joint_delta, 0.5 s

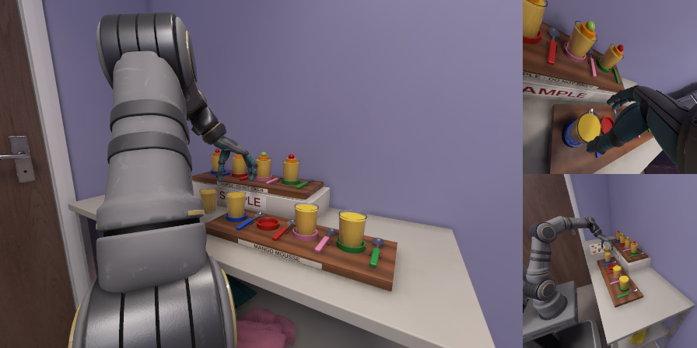R joints -53 23 -14 79 -32 78 92, 468 236 136, 0 0 -100, 71 -70 0, 70, tips 12 -2 105, 20 80 106, 5 81 106. Torso joints 440. Base. Camera -40 -154 283, 83 51 -21, 52 -85 0

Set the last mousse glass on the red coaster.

R499503501496501503499501t500500500i500500500m500499500 B498512500
